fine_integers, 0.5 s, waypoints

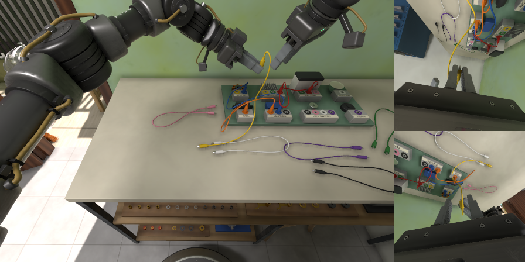R 564 -211 292, 26 22 -94, -64 77 0, 37. L 604 -170 251, -15 -86 -50, 99 -17 0, 11. Base. Camera 127 0 535, 64 0 -77, 0 -100 0
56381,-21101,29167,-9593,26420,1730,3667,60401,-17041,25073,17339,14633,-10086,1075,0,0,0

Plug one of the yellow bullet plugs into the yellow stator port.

59123,-20325,28431,-16175,23560,2738,2560,60408,-17045,25075,17338,14634,-10087,0,1,0,0
